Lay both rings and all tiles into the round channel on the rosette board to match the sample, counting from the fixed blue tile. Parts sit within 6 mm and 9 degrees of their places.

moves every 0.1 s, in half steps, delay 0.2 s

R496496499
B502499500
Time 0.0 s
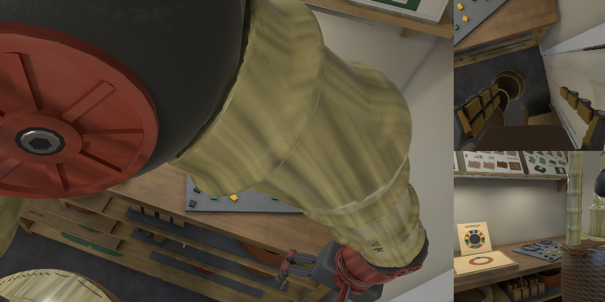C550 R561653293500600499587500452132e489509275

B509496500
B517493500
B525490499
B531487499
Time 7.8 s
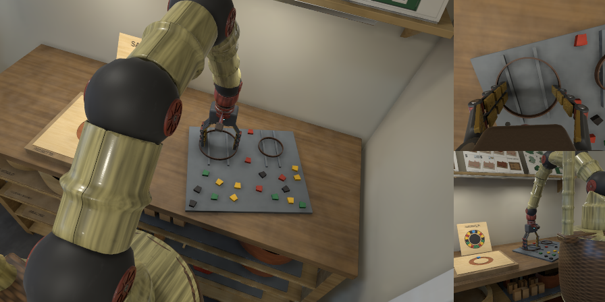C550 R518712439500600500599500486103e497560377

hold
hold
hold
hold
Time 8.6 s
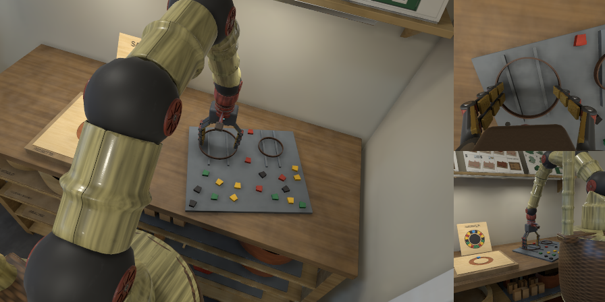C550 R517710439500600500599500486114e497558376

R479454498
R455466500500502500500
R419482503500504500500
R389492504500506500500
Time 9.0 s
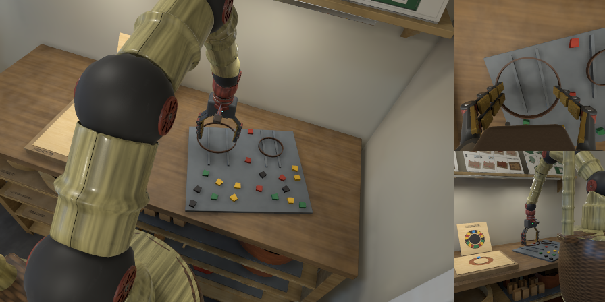C550 R514702439500600500599500486114e495553374

R370496503500506500500
R364494503502504501500
R362496502501504503500
R364496503501506503500
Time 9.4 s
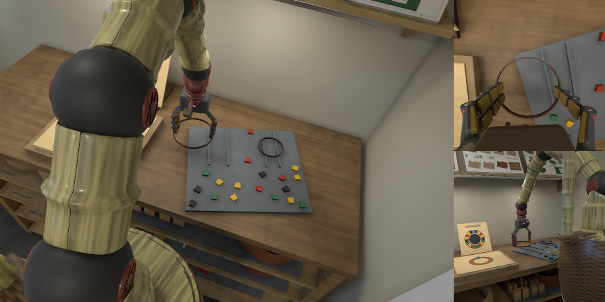C550 R487701441501600501598499482114e478549374

R364496503501506503500
R363498505501506503500
R361496504501506503500
R361496504502506501500
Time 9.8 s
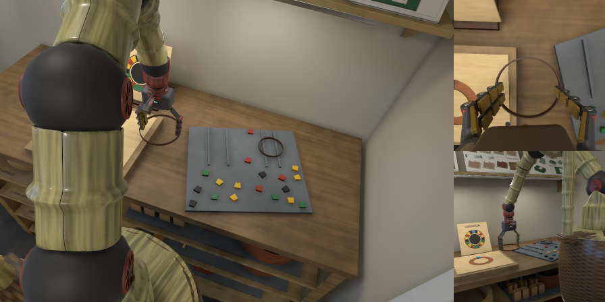C550 R461701442501600501598499478114e465548375

R363496505504504501500
R368498503501504503500
R381500503501504503500
R398502503501504503500
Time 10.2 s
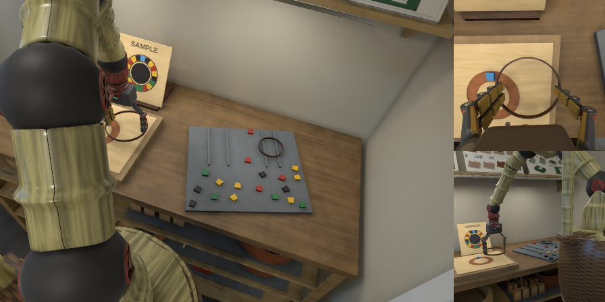C550 R428701443502600502596499473114e444551374

R422504502501504503500
R444502500
R470498499
R488498498501500503500
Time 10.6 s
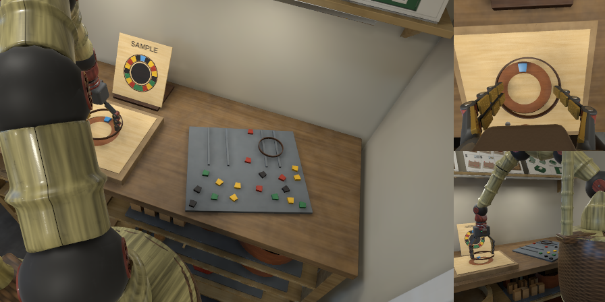C550 R410703444501600503596499471114e434555374

R496496499
hold
hold
R501496498
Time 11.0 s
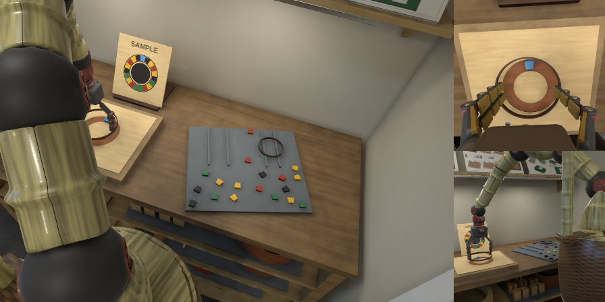C550 R409703444501600503596500471114e433556374

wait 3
R505504491
R510510487502502501500
R510514487
R505512493502500501500
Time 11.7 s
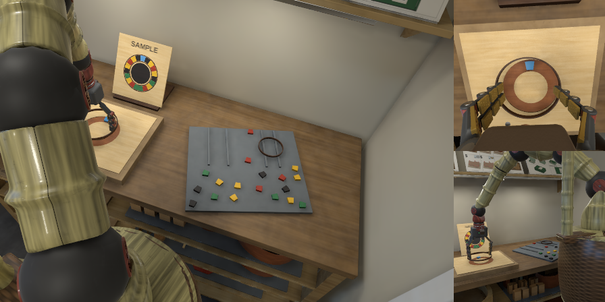C550 R409704443500600503596501471114e433556374

R501514496
R501512498
R501508496
R501504496
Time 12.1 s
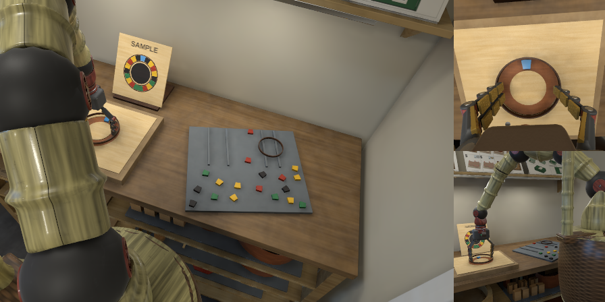C550 R410708442500600504595501470114e434558375

R500500494
hold
R500498494499500502500
R500498496497500501500
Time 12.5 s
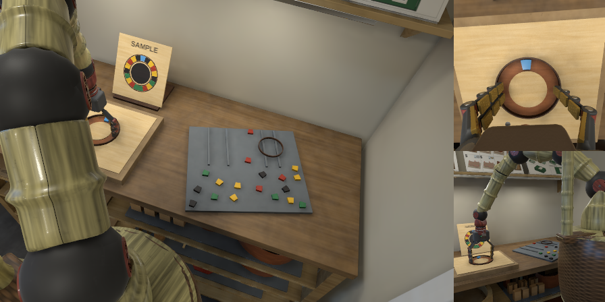C550 R410709442500600504595501470114e433558375

R501500498496500500500
hold
hold
hold
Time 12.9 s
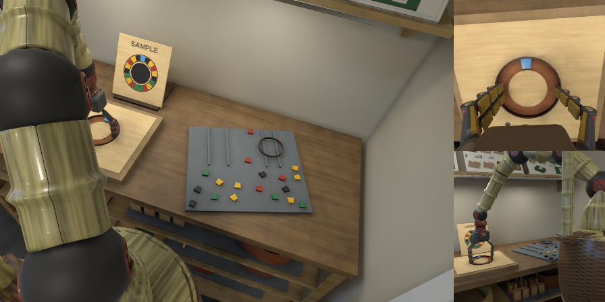C550 R410710442500600502595501470114e434559376

R501496496
hold
R501496498499500502490
R501496498499500502490
R501496496500500500490
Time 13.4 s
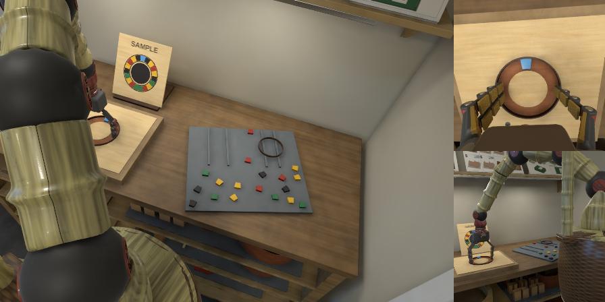C550 R410710442499600502595501470114e434560376

R501496496
R500496496500500500493
hold
hold
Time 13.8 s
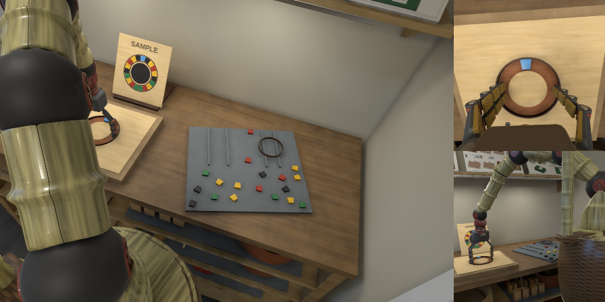C550 R410709442499600501595501470105e434560376

hold
R501498496
R499498497
hold
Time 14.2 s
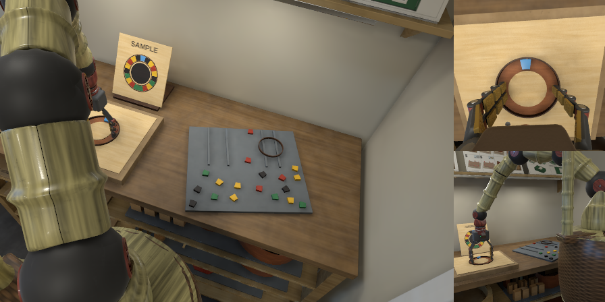C550 R410709442500600501595500470104e434560376

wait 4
R500492496
R501486496
R501480496
R508474497
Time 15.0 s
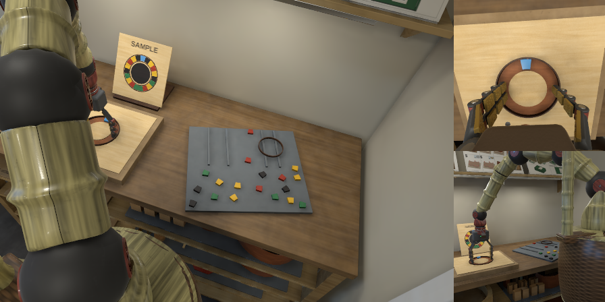C550 R410709442500600501595501470103e434559376

R525476497
R550482498
R585488497
R615494495
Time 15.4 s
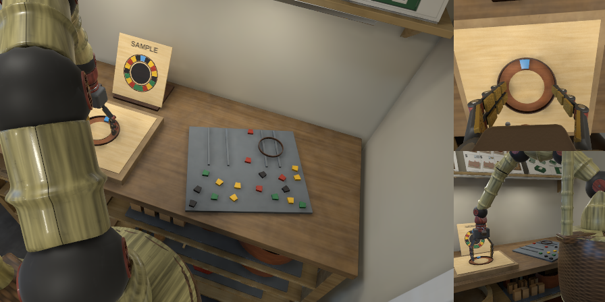C550 R413705442499600501595501470103e437555375

R634496496
R641496497
R641496495
R642496493
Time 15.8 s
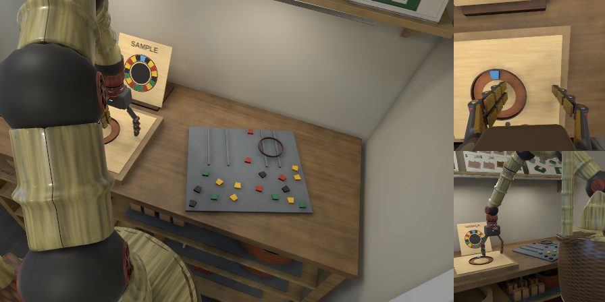C550 R434704442498600501595502470103e448552375

R643496496
R643496496
R643496496
R643496496500500496500
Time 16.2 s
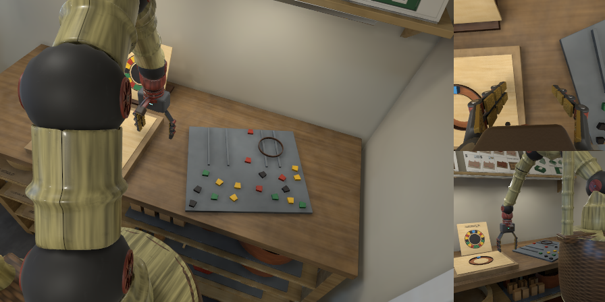C550 R464704442498600501595502470103e466551376

R645496496
R643496497
R643496496
R643496496
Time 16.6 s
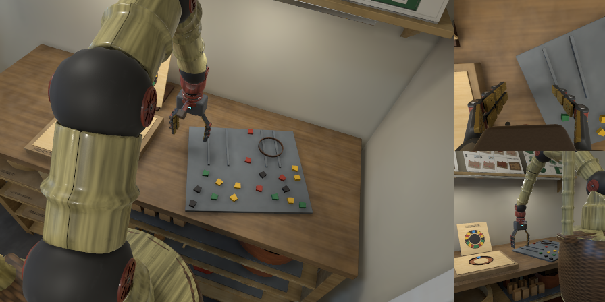C550 R498704441499600501595501470103e488553375

R643498496
R643496497
R641498495499500497500
R637500495
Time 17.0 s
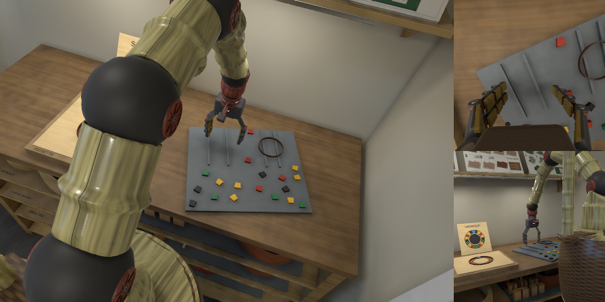C550 R525704441499600501595501470103e501557374

R624504495
R607506496
R581506497
R555506496
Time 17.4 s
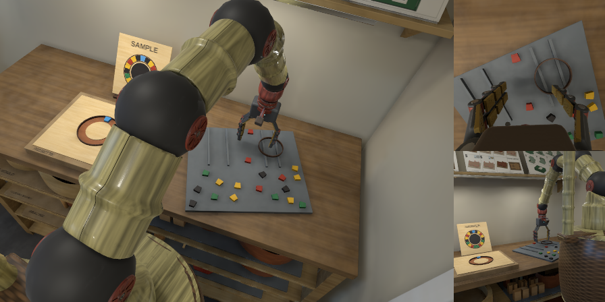C550 R557705441499600500595501470103e519567372

R530504499
R513502499
hold
R501498498
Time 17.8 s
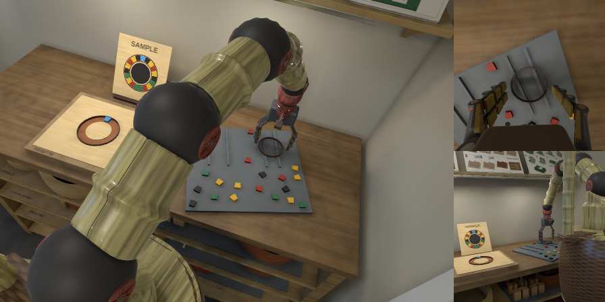C550 R567707441499600500595501470103e523572371

hold
hold
R499496497
hold
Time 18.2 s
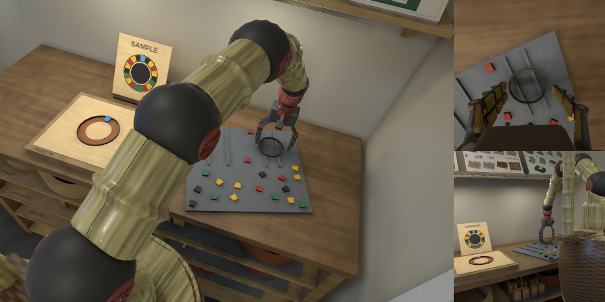C550 R568708441500600500595500470103e523572371

R497496497
R497496497
hold
R499496497
hold
R499496497
R499500497
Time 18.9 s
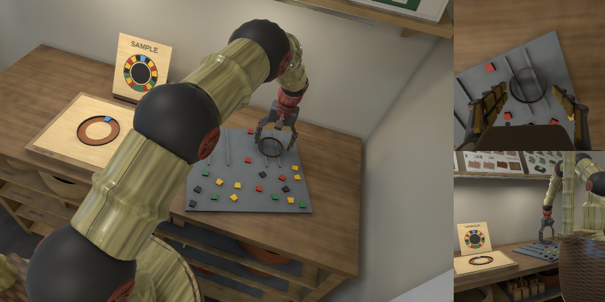C550 R567708441500600500595500470103e523571371

R496506499
R496512499
R496516499
R499512497
hold
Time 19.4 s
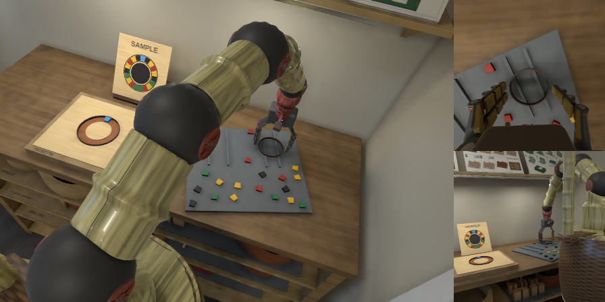C550 R567710441500600500595500470103e523574372

hold
hold
hold
R499498497500500500489
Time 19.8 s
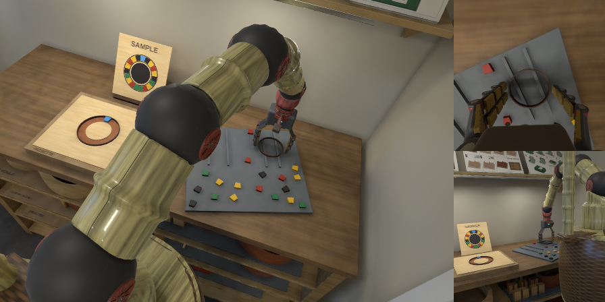C550 R567711441500600500595500470103e523574372

hold
hold
hold
hold
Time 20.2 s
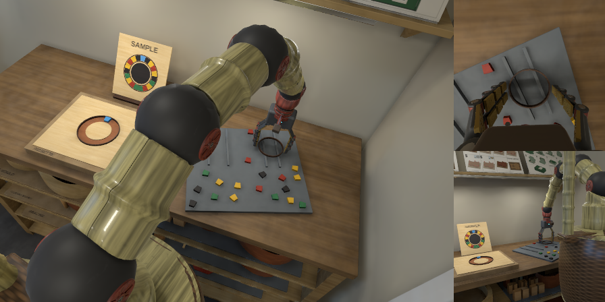C550 R567712441500600500595500470103e523574372

hold
hold
hold
hold
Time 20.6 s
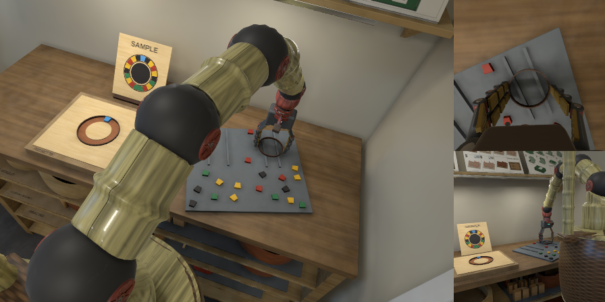C550 R567711441500600500595500470095e523574372

R501496498500500500496
hold
hold
hold
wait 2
